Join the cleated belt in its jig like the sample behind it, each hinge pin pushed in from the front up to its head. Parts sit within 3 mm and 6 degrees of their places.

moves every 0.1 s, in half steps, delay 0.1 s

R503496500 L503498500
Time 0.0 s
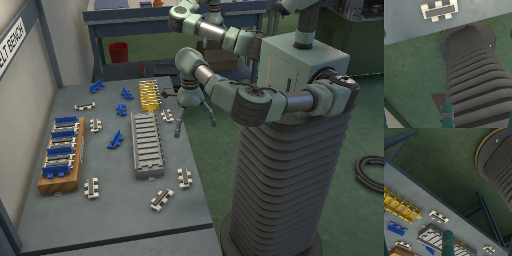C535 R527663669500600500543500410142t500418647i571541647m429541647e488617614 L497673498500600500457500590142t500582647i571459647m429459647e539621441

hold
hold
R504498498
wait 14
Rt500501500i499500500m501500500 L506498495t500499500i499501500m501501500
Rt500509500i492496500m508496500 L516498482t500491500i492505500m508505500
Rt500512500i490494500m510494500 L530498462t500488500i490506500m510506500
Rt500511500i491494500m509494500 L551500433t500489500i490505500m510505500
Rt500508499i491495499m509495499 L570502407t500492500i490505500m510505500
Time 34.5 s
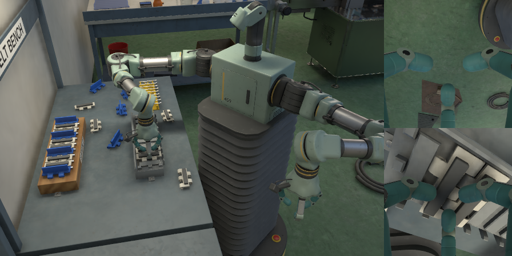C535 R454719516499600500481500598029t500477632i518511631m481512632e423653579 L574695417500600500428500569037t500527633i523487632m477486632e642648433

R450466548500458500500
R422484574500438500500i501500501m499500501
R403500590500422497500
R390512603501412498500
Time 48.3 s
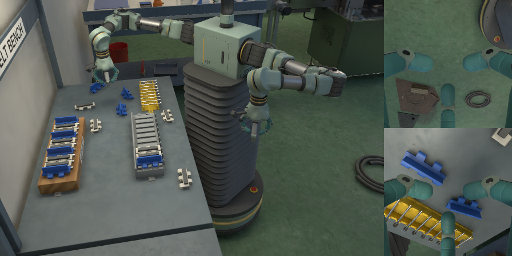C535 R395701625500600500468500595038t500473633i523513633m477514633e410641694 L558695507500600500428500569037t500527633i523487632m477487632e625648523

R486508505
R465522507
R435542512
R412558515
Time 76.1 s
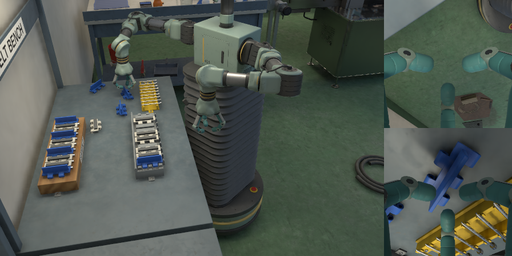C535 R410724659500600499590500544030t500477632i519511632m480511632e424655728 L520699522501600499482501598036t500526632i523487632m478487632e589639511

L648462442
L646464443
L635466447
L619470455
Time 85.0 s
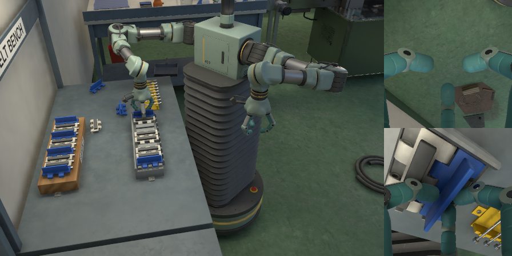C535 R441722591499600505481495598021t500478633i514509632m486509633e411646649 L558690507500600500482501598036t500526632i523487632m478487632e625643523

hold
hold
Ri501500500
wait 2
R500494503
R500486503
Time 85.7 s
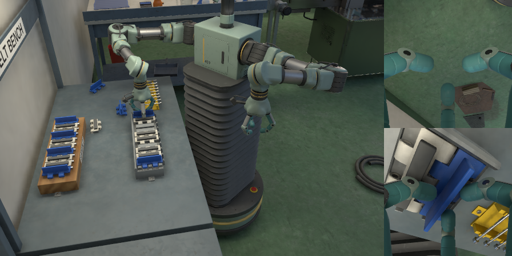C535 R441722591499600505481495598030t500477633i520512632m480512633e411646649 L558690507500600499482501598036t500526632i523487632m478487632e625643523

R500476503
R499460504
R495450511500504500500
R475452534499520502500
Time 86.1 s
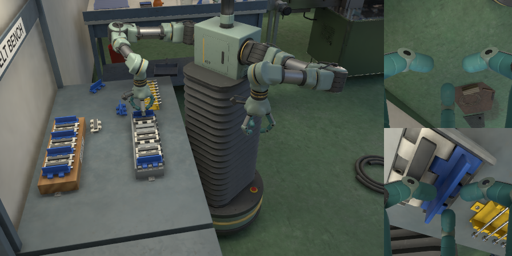C535 R440717591499600505482495598030t500477633i520512632m480512633e411643650 L558690507500600500482501598036t500526632i523487632m478487632e625643523

R451464561499540502500
R424484591498562503500
R406498612496576502500
R397508625498584503500
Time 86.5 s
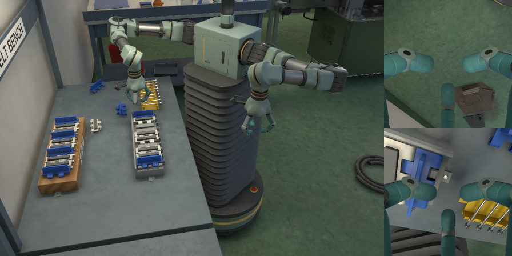C535 R430713603499600504512496599030t500477633i520512632m480512633e408642667 L558690507500600500482500598036t500526632i523487632m478487632e625643523

R393512630498588503500
R394512628498588503500
R394512628498588503500
R394512628499588502500
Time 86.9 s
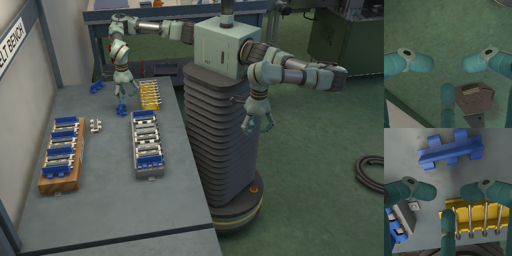C535 R414715621499600503554498584030t500477633i520512632m480512633e408645686 L557690508500600499482501598036t500526632i523487632m478487632e625643523

R395512631499588502500
R393512630499588502500
R393512630498588503500
R394512628498588503500
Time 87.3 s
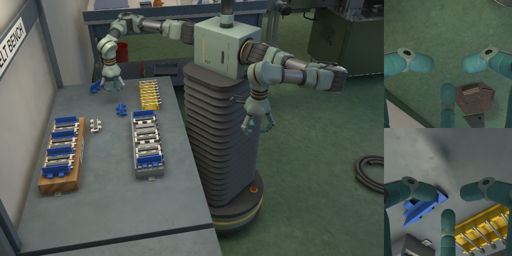C535 R393718645500600502591499541030t500477633i520512632m480512633e414651711 L557690508500600499482501598036t500526632i523487632m478487632e625643523

R394510628499588502500
R395510627499586502500
R399510622497584500500
R410510610499576502500e511502515
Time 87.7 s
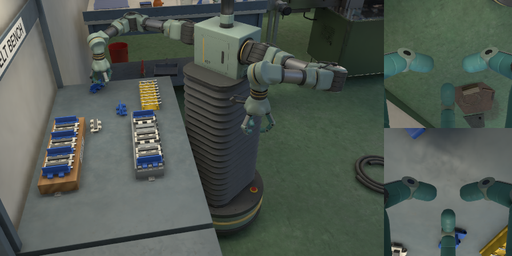C535 R377719664500600501600500498030t500477633i520512632m480512633e418653719 L557690508500600499482501598036t500526632i523487632m478487632e625643523

R423510595499564502500e505500504
R446514567499546502500e501500496
R467518543499530502500
R485514521
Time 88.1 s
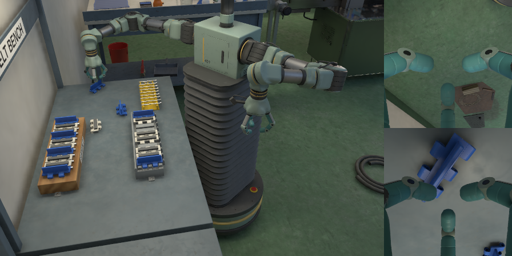C535 R365722679500600499593499463030t500477633i520512632m480512633e420653722 L557690508500600499482501598036t500526632i523487632m478487632e625643523

R494506508502506501500
hold
hold
hold
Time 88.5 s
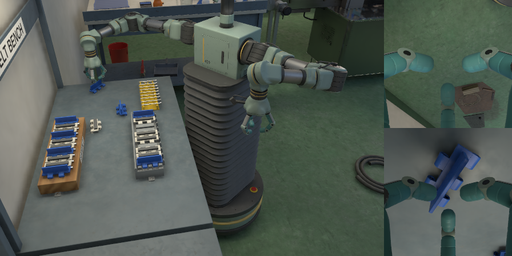C535 R363724680500600500591500459030t500477633i520512632m480512633e420654722 L557690508500600499482501598036t500526632i523487632m478487632e625643523

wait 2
R504496498
hold
R504496498
hold
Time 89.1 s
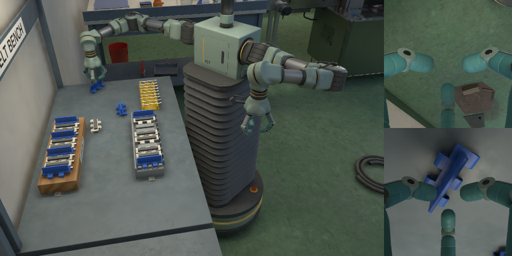C535 R363724680500600500591500459030t500477633i520512632m480512633e420654722 L557690508500600499482501598036t500526632i523487632m478487632e625643523

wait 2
R503508500t500505500i496497500m504497500
R503518500
R503530500
R502532501t500501499i498499499m503498498
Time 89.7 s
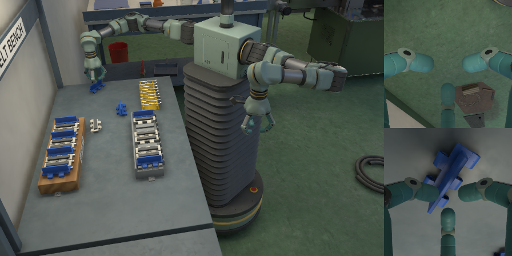C535 R363725680500600500591500459024t500481633i518510632m483510633e419654721 L557690508500600499482501598036t500526632i523487632m478487632e625643523

R502532501t500499500i500501500m501500500
R502526501t500501499i497499499m503498499
R502516501t500503498i495497497m505497497
Rt500501500i500499500m499500500
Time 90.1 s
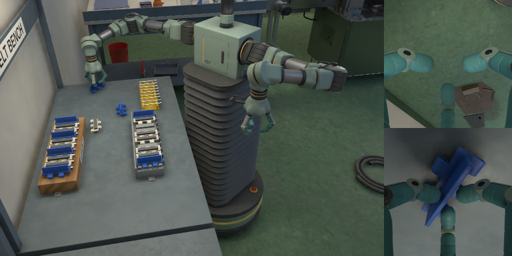C535 R363731680500600500591500459019t500482632i515509632m486508632e419656720 L557690508500600499482501598036t500526632i523487632m478487632e625643523

Rt500499501i502500501
Rm497502502
hold
Ri500501501
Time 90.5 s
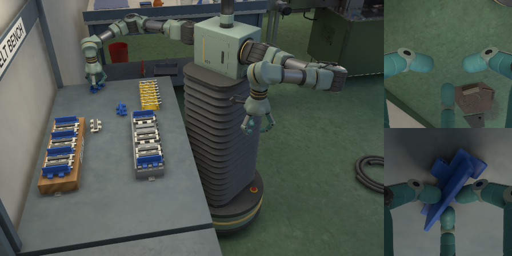C535 R363732680500600500591500459020t500482633i516509632m485509632e419656720 L557690508500600499482501598036t500526632i523487632m478487632e625643523

Rt500505500i496498500m504498500
Ri496498500
Rt500505500i496498500m504498500
Rt500504500i496498500m504498500
Rt500499500i496498500m504498500
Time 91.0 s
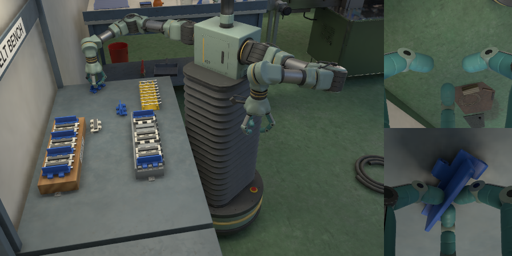C535 R363732680500600500591500459011t500487633i512507632m488507633e419656720 L557690508500600499482501598036t500526632i523487632m478487632e625643523

R503498500i496497500m499500500
Ri496497500m499500500
Rt500501500i500499500m500499500
Rt500504498i498499498m504497498
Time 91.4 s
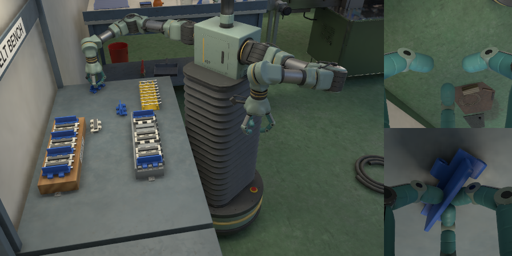C535 R363732680500600500591500459009t500485633i508505633m489506633e419656720 L557690508500600499482501598036t500526632i523487632m478487632e625643523

Rt500506497i496497496m507496496
Rt500506496i494496494m508496494
Rm506496496
R503490502t500506497i495495496
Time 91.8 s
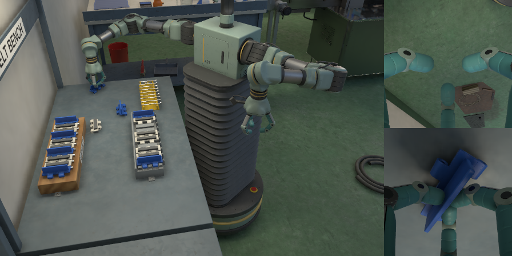C535 R363732680500600500591500459004t500487632i507505631m493506631e419656720 L557690508500600499482501598036t500526632i523487632m478487632e625643523

R503480502m503495498
R505468496
R508460489497496500500
R521456468498486499500m505496496
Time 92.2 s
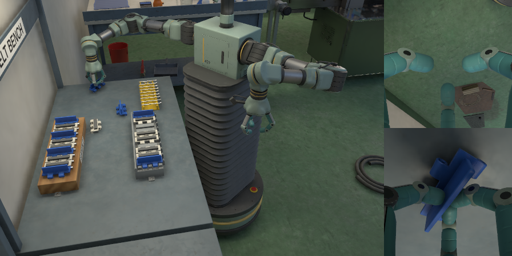C535 R364728679500600500591500459004t500487632i507505632m493505631e419655721 L557690508500600499482501598036t500526632i523487632m478487632e625643523

R538456441500474500500
R556458410500462500500
R569462385500450500500
R578466372500444500500
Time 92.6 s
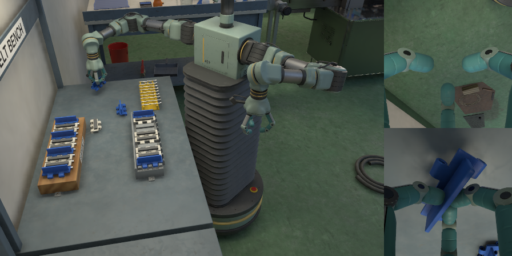C535 R371722666500600499597500477004t500487632i507505632m494505631e418653719 L557690508500600499482501598036t500526632i523487632m478487632e625643523

R583468365500442500500e472478440
R584468364500442500500
R584466364500442500500
R584468364500440500500
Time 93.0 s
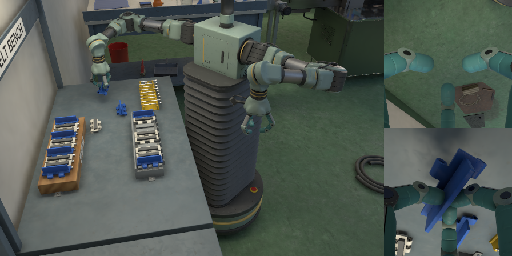C535 R385717644500600500599500511004t500487632i507505632m494505631e413650708 L557690508500600499482501598036t500526632i523487632m478487632e625643523

R584468364498440499500
R584468364498440499500
R584468364498442499500
R584468364500442500500
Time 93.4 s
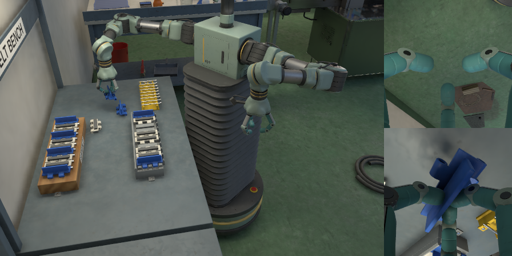C535 R397713623500600500591500541004t500487632i507505632m494505631e410647695 L557690508500600499482501598036t500526632i523487632m478487632e625643523

R584468364499442502500e492470368
R586470365500440500500e501468362
R583470365500440500500
R583468365498440499500
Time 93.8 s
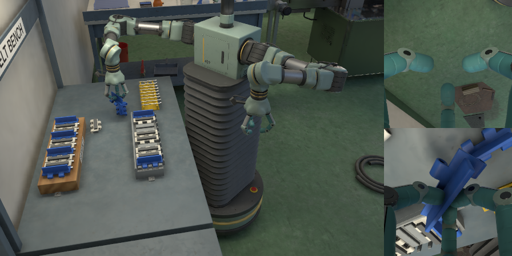C535 R412708600500600500572500569004t500487632i507505632m494505631e408643674 L557690507500600499482501598036t500526632i523487632m478487632e625643523

R583468365497442500500
R583468365497442500500
R583468365500442500500
R583468365500440500500
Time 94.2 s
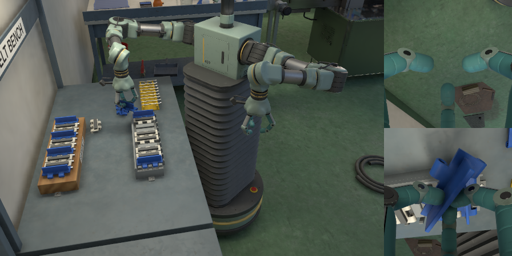C535 R426703577500600500545500589004t500487632i507505632m494505631e412638650 L558690507500600499482501598036t500526632i523487632m478487632e625643523

R583468365500440500500
R582470367497442500500
R582474370497442500500
R575492379497446500500
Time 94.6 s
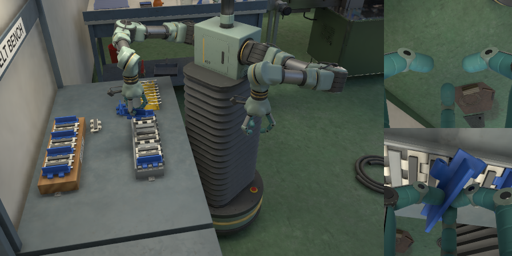C535 R441698551500600500508500600004t500487632i507505632m494505631e428634621 L558690507500600499482501598036t500526632i523487632m478487632e625643523

R566520395497454500500
R549550422497464500500
R531572451498478499500
R515576476500488500500
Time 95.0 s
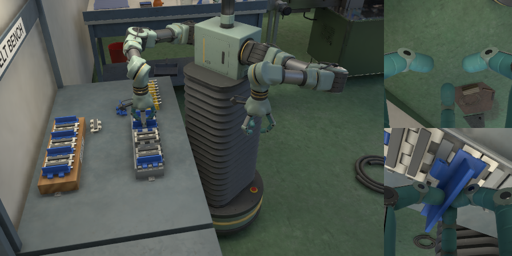C535 R450702536500600500486500599004t500487632i507505632m494505631e439636608 L558690507500600499482501598036t500526632i523487632m478487632e625643523

R506568492
R503546500
R502524504
R499508504497500500500
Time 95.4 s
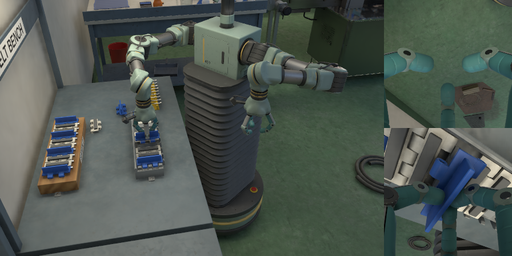C535 R452713534500600500482500598004t500487632i507505632m494505631e442644604 L557690507500600499482501598036t500526632i523487632m478487632e625643523

R499500504
hold
hold
hold
hold
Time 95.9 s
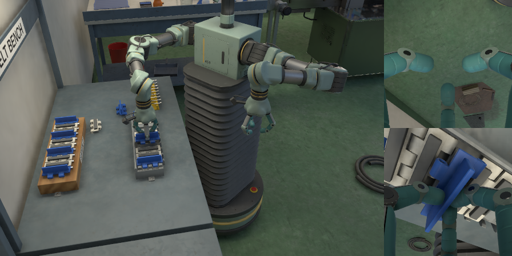C535 R452714534500600499482501598004t500487632i507505632m494505631e441645604 L558690507500600499482501598036t500526632i523487632m478487632e625643523

R501496506
R500496507
hold
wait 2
R498508503507500500500
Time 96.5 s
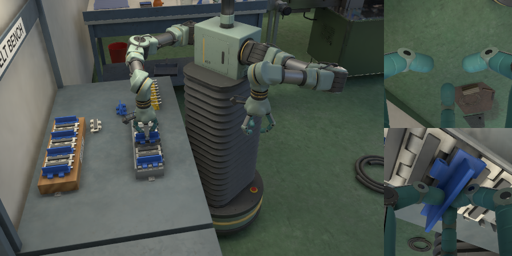C535 R451714534500600499482501598004t500487632i507505632m494505631e441645605 L558690507500600499482501598036t500526632i523487632m478487632e625643523

R496516502512502501500
R499522502512502501500
R499520502
R499520504502500501500
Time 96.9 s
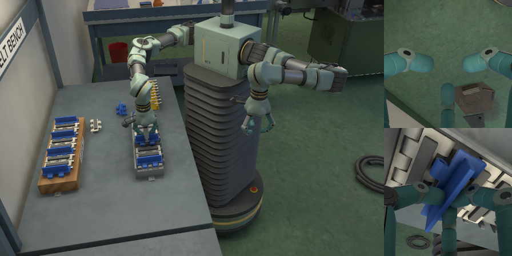C535 R451717534500600505483495598004t500487632i507505632m494505631e445647601 L558690507500600500482500598036t500526632i523487632m478487632e625643523

R499520504
R501520506
R499516504
R500510503
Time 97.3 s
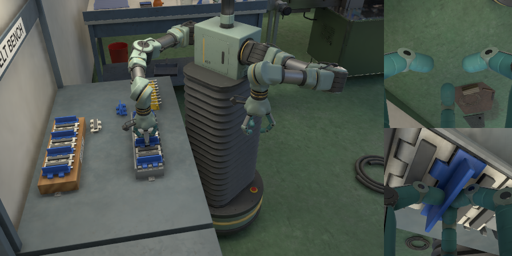C535 R451721534499600505483495598004t500487632i507505632m494506631e445650601 L558690507500600499482501598036t500526632i523487632m478487632e625643523

hold
hold
hold
Rt500504498i496497497m503497497
Rt500501499i499499499m501499499
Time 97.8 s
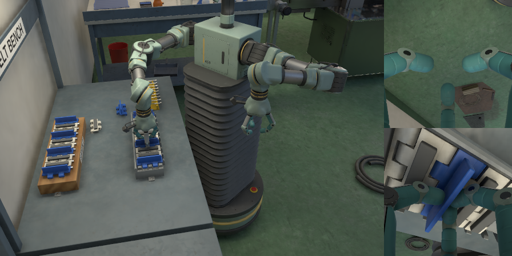C535 R451722534499600505483495598004t500487632i507505632m494506631e445650601 L558690507500600499482501598036t500526632i523487632m478487632e625643523

Rt500499500i501500500m499500500
Rt500498500i502501500m498501500
Rt500497500i503502500m497502500
Rt500496500i504502500m496502500
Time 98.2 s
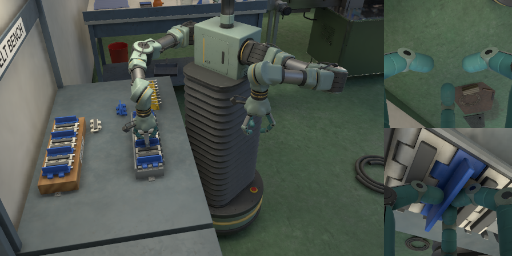C535 R451722534499600505483495598008t500485633i508507632m492507632e445650601 L558690507500600499482501598036t500526632i523487632m478487632e625643523

Rt500488499i513506500m487506500
Rt500489500i514506501m486506501
hold
hold
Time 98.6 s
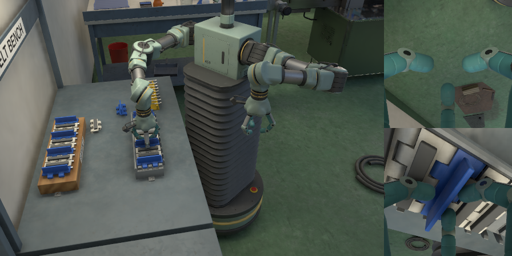C535 R451722534499600505483495598032t500474632i520512633m480512632e445650601 L558690507500600499482501598036t500526632i523487632m478487632e625643523

Ri502501500
hold
R501494506
R501486506
R501476506
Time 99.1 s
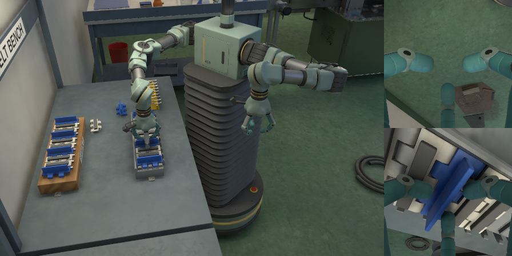C535 R451721534499600505483495598038t500473633i523513633m477513633e445650601 L558690507500600500482501598036t500526632i523487632m478487632e625643523

R499462504
R494450508500496500500
R474446523500482500500
R448452544500464497500
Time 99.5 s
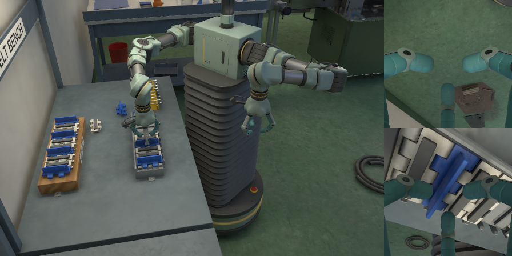C535 R450716535499600505482495598038t500473633i523513633m477513633e445647602 L558690507500600500482501598036t500526632i523487632m478487632e625643523

R415474566498442496500
R393500583498428496500
R377518594498418496500
R375526597498414496500
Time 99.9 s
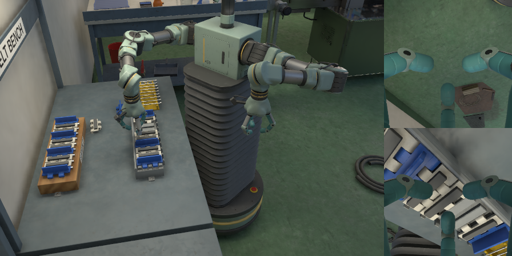C535 R433713547499600504446497584038t500473633i523513633m477513633e431642615 L558690507500600499482501598036t500526632i523487632m478487632e625643523

R374528599498412496500
R374528599497410498500
R374530599498410499500
R374528599498412499500
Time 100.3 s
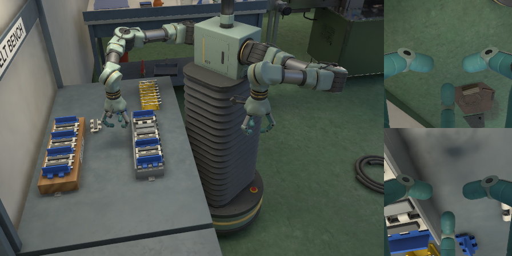C535 R412718562500600502411499546038t500473633i523513633m477513633e420643630 L558690507500600500482500598036t500526632i523487632m478487632e625643523

R375528597498412499500
R377526594498416499500
R392524584498424499500
R408520572498436499500
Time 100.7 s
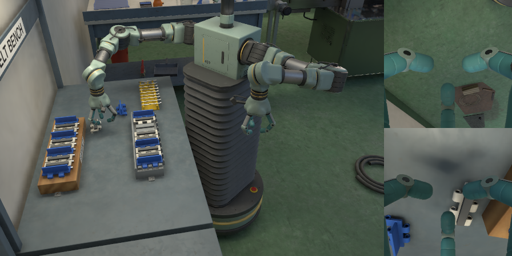C535 R393722576500600501400500505038t500473633i523513633m477513633e415646640 L558690507500600499482501598036t500526632i523487632m478487632e625643523

R431514554497450500500
R452510539499466502500
R475504524499480502500
hold
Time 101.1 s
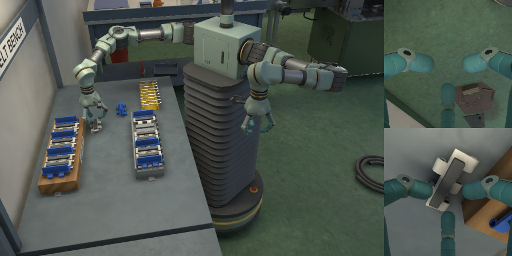C535 R382725584500600500403500477038t500473633i523513633m477513633e412648646 L558690507500600499482501598036t500526632i523487632m478487632e625643523

hold
hold
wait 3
R503498500
hold
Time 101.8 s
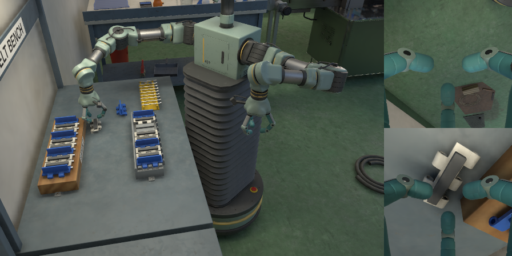C535 R381725585500600500403500475038t500473633i523513633m477513633e412649647 L558690507500600499482501598036t500526632i523487632m478487632e625643523

hold
hold
hold
R500508503t500503499i498499499m502499499
R499520504t500505499i495497498m505497498
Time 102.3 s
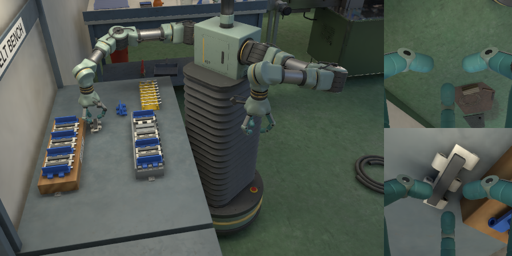C535 R381726584500600500403500475038t500473633i523513633m477513633e412649646 L558690507500600499482501598036t500526632i523487632m478487632e625643523

R499532504t500502499i498499499m501499499
R499536504500498500500t500502499i497498498m503498498
R501536506t500499500i500500501m500500501
R502530504t500501499i497498499m503498499
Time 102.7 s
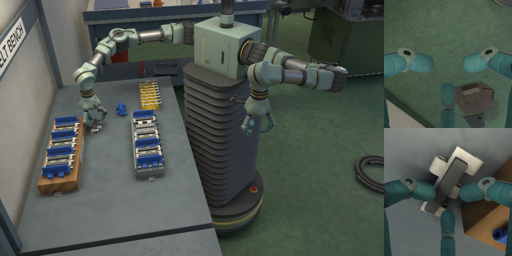C535 R381731585500600500403500475030t500476631i520511631m480511631e412651646 L558690507500600499482501598036t500526632i523487632m478487632e625643523

R502520504t500499501i501501501m498501501
Rt500500501i501501501m499501501
hold
hold
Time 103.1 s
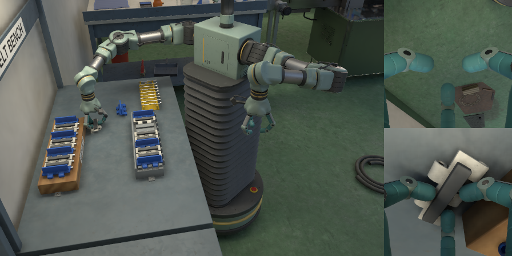C535 R381734585500600500403500474032t500476632i520512632m479512632e412654645 L558690507500600499482501598036t500526632i523487632m478487632e625643523

Rt500504500i497498500m503498500
Rt500505500i496498500m504498500
Ri496498500m504498500
Rt500504500i496498500m504498500
Rt500499499i499499499m501499499
